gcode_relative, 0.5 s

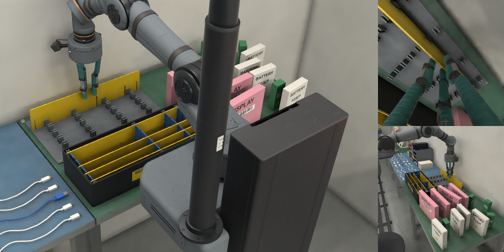R 714 -4 73, 2 0 -100, 100 0 2, 23. Base. Camera -621 689 1187, 59 -49 -64, -60 -80 6

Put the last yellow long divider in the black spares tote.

G91 G1 X0.5 Y0.7 Z-1.3 A0.0 B0.0 C0.0 S0.0
